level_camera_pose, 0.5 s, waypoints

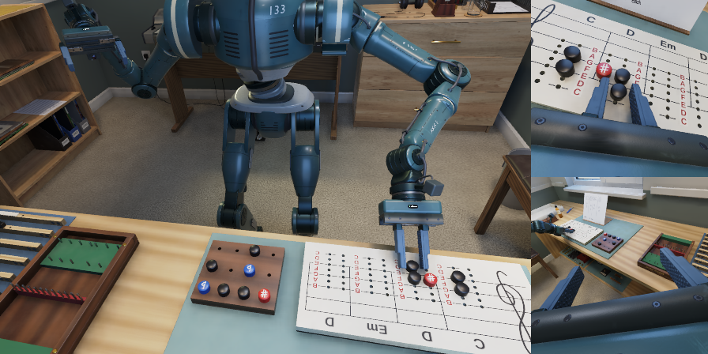R -425 250 784, 47 31 -83, -85 -10 -51, 110. L 256 542 380, -8 59 -81, -100 0 9, 30. Base. Camera 1349, -4 63 78, 100 6 0
R394562446547531417415490449110 L564636345492559419400500509030 B500500500

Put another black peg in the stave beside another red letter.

L558626345493559419400500509030
